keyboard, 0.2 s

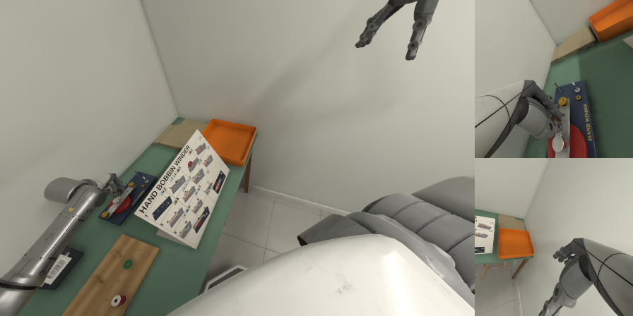R 374 120 477, 0 100 0, -45 0 90, 104, tips 9 -10 133, 25 112 135, 7 113 135, -11 113 131. L -542 650 359, 0 100 1, 19 1 -98, 6, tips 17 -38 134, 26 -58 135, 7 -63 135, -11 -46 60. Base. Camera 735, 0 76 65, 100 0 0

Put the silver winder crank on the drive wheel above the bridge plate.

L> f4 x6
